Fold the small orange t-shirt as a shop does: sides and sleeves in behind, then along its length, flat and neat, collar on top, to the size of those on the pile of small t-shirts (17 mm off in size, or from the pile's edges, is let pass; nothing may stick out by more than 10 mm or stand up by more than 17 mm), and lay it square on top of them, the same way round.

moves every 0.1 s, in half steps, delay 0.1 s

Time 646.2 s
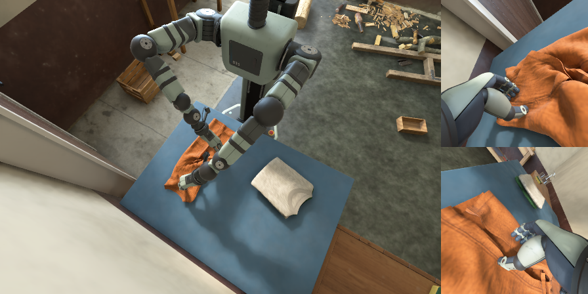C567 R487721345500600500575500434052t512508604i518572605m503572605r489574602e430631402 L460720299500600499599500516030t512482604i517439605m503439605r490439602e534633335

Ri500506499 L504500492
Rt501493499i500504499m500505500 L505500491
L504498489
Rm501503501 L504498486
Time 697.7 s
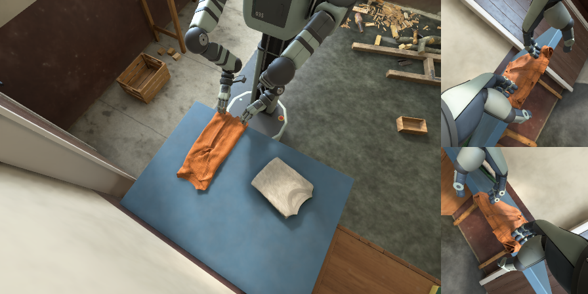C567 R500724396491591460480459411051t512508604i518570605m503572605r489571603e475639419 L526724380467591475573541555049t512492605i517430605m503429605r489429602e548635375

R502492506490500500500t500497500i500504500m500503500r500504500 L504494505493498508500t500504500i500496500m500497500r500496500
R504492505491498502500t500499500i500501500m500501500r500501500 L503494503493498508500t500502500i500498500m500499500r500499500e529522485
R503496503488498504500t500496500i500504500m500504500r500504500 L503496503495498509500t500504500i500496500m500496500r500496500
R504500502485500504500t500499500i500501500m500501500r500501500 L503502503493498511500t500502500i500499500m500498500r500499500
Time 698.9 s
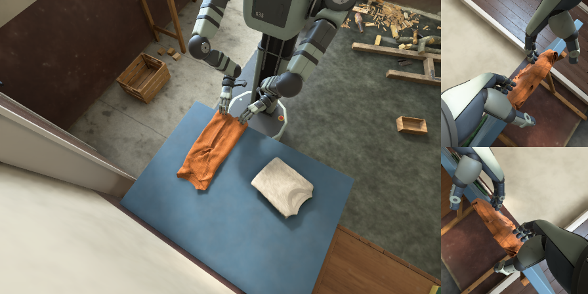C567 R501725394487577437485436425068t512499604i518580605m503580605r489580602e475651424 L524726380450577460560564548071t512503605i518418605m503419606r489418602e559650373

R501502492491500502500m500504500 L495502497
R498500488496500501500 L492500493
R497500484e514488486 L488498489
R495498481e516482482 L484498487
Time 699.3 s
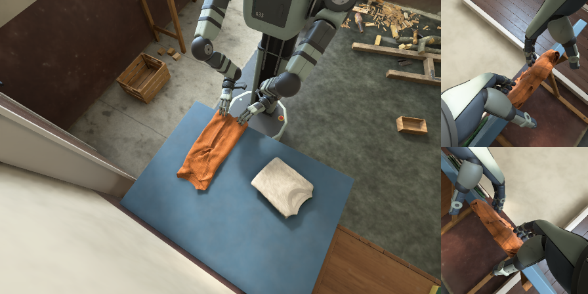C567 R501726392487573433486431429077t512495604i518584605m503584605r489585602e478653424 L522726379446573458557568546076t512505605i518416605m503416606r489416602e558652375

R494498479 L485498484
R491498479 L485500484
R492498481 L486500483
R492498481 L486498483
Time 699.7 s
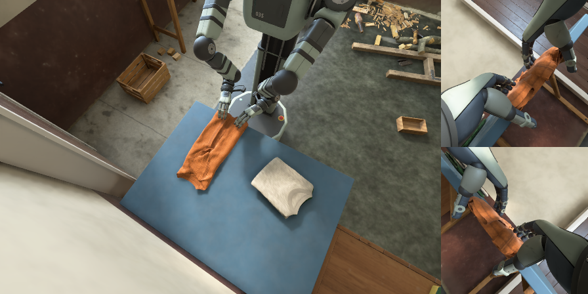C567 R500726387487573433486432429077t512495604i518584605m503584605r489585602e481650421 L519726375447573458557568546076t512505605i518416605m503416606r489416602e555650376

R493498482 L488498489
R494500487 L491498492
L496498495
R500498500
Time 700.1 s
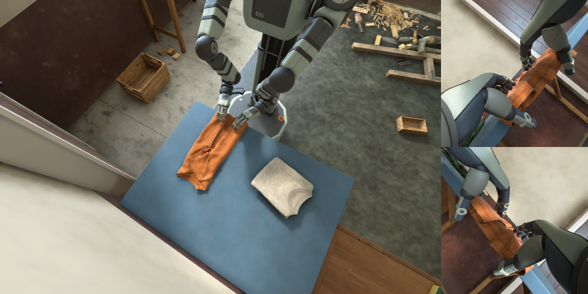C567 R498726384487573433486432428077t512495604i518584605m503584605r489585602e483648419 L516726373446573458557568546076t512505605i518416605m503416606r489416602e552648377

hold
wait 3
R500500503
hold
hold
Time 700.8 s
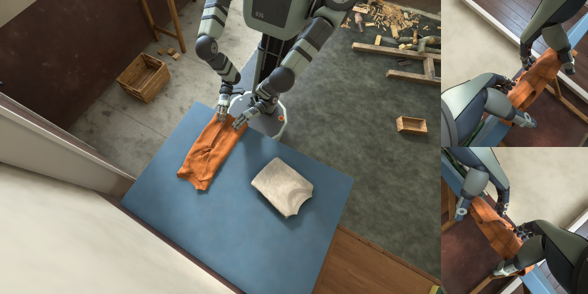C567 R498726384486573433486432428077t512495604i518584605m503584605r489585602e483648419 L517726372447573458557568546076t512505605i518416605m503416606r489416602e552648377

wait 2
R503494503 L501496504
R502490506 L502490506
R503488507 L504486505
R503486507 L502486506
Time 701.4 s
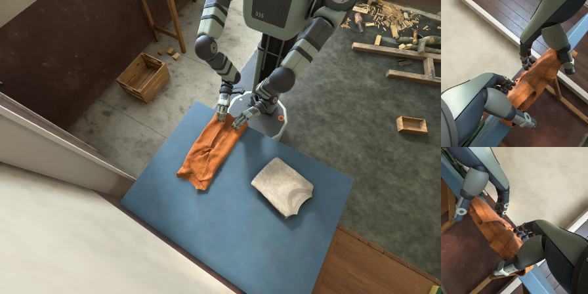C567 R498725384486573433486432428077t512495604i518584605m503584605r489585602e482648419 L517725373447573458557568546076t512505605i518416605m503416606r489416602e553648376

R504486505 L503486507
R504486505 L504486505
R504486505 L504486505
R501486504 L503484503
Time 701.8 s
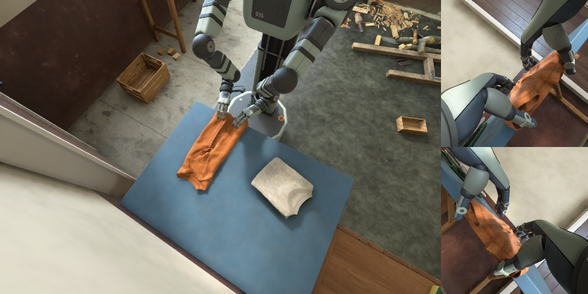C567 R499723385486573433486432428077t512495604i518584605m503584605r489585602e480647419 L517723374447573458557568546076t512505605i518416605m503416606r489416602e554646374

R500486503 L501484502
R501486502 L500484500
R500486500 L500486503
R500486500 L500486500
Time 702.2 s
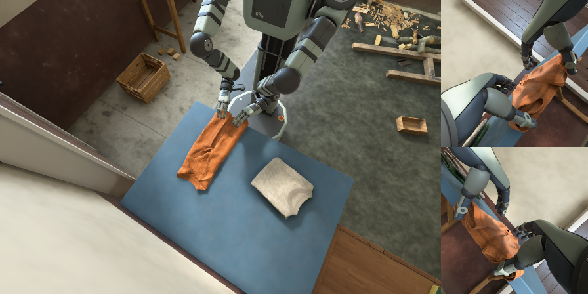C567 R499720385487573433486432428077t512495604i518584605m503584605r489585602e478645420 L517720374447573458557568546076t512505605i518416605m503416606r489416602e555644372

R499484498 L499486498
R499484498 L499486498
R497486497 L499488498
R499488498 L497488497
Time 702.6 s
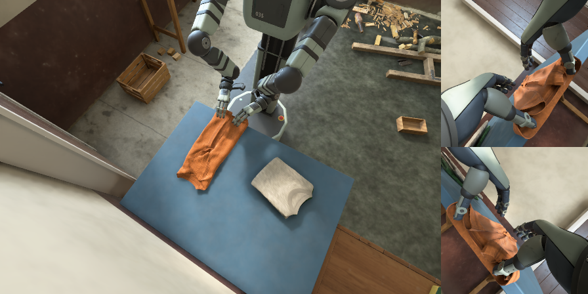C567 R498717384487573433486432429077t512495604i518584605m503584605r489585602e476642419 L517717373447573458557568546076t512505605i518416605m503416606r489416602e556642371

R497488497 L497488497
R497490497 L499488498
R499490498 L499490498
R500492500 L499492498
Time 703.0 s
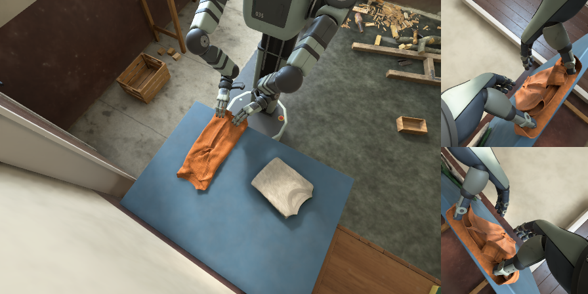C567 R498715384487573433486431429077t512495604i518584605m503584605r489585602e475640419 L516715372447573458557568546076t512505605i518416605m503416606r489416602e556640370

R500494500 L500494500
hold
hold
hold
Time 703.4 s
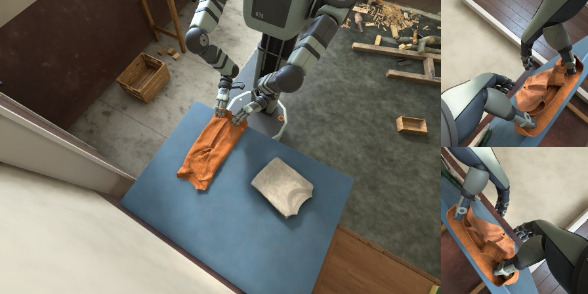C567 R498714383487573433486432428077t512495604i518584605m503584605r489585602e475639419 L516714372447573458557568546076t512505605i518416605m503416606r489416602e556639370

R503502503503500500500t500501500i500499500r500497500 L501500502t500497500i500503500m500502500r500502500
R501504504t500509502i500495501m500498500r500494500 L503502503500500497500t500493502i500505501r500505500
R501502504503500500500t500502500i500499500m500499500r501500500 L505504503t500500499i500501500m500501500r500501500
R501502504t500503500i500497500m500496500r500499500 L504504505502500499500t500499500i500502500m500503500r500502500
R501502504502500499500t500501499i500497499m500495500r500496500 L504504505503500497500t500499499i500503500m500504500r500504500
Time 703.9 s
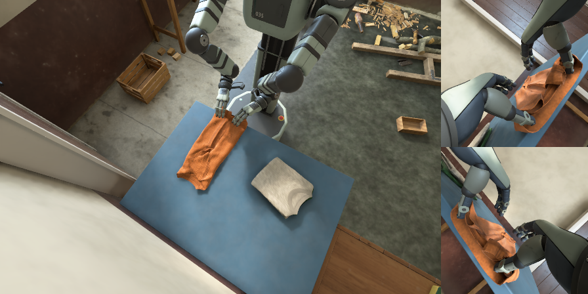C567 R498715384487574434486433427070t512499605i518581606m503583605r489581602e475639419 L516714372448574458558567546070t512501605i518420606m503418606r489419602e556639370

R501504504503500497500t500503500i500496500r500496500 L503502503t500497500m500504500
R502502506504500499500t500504500i500496500m500495500r500496500 L504502502500500497500t500497500i500503500m500505500r500504500
R502502506t500504500i500495500m500495500r500496500 L505502503500500497500t500496500i500503500m500505500r500504500
R501502504503500500500m500495500r500496500 L504504505503500497500i500503500m500505500r500505500
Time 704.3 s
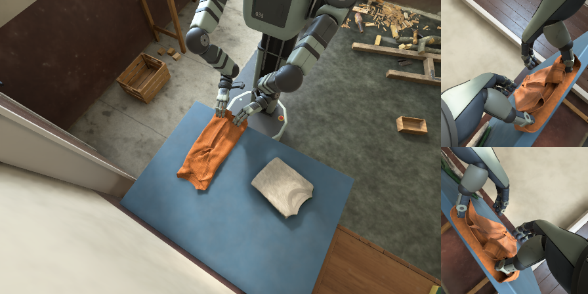C567 R498716384487576436485435426063t512501605i518577605m503577605r489578602e476639419 L517715372449575459559566547064t512500605i518423606m503423605r489423602e555639370

R501504504t500503500i500496500m500495500r500496500 L504502505t500496500i500504500m500505500r500505500
R502502506503500500500t500504500i500495500m500495500r500496500 L503502503502500499500t500494500m500505500r500505500
R501502507t500505500i500495500m500495500r500496500 L505502503500498497500t500496500i500504500m500505500r500505500
R499502506503500497500i500495500m500495500r500495500 L504502505502500496500t500494500m500505500r500505500
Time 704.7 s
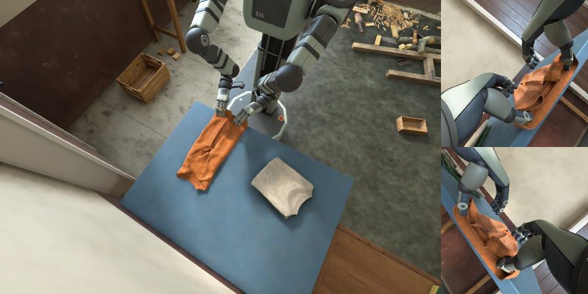C567 R498716385487577437485436425053t513505605i518571605m503571605r489573602e476639419 L518716373450577460560564548054t513495605i517427606m503429606r489429602e555639370

R501504504503500497500t500504500i500495500m500495500r500495500 L504504505i500504500m500505500r500505500
R502502506503500500500t500503500i500495500m500495500r500495500 L503502503502500499500t500494500i500507500m500505500r500505500
R502502506503500500500t500505500i500495500m500495500r500495500 L505504503502498499500i500509500m500505500r500505500
R502502506503500500500i500495500m500495500r500495500 L505502503503500497500t500496500i500505500m500505500r500505500
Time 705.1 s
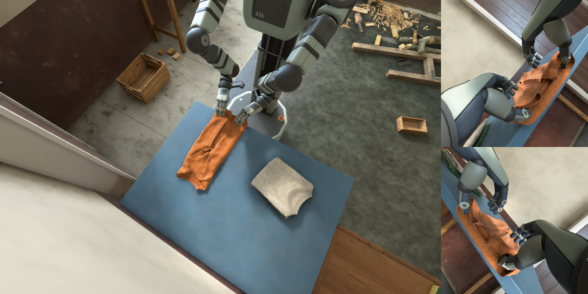C567 R498717386488578439485438423042t513510605i518565605m503565605r489567602e476639418 L518717373451578461561562549042t513489605i517432606m503435606r489435602e555639370

R501502504503500500500t500505500i500495500m500495500r500495500 L504502505t500495500i500505500m500506500r500505500
R502504506503500500500t500504500i500495500m500495500r500494500 L503502503500500497500t500495500i500506500m500505500r500505500
R502502506504500499500t500506500i500495500m500495500r500494500 L504502505500500497500t500495500i500507500m500505500r500505500
R502502506t500505500i500495500m500495500r500494500 L505502503t500494500i500506500m500504500r500504500
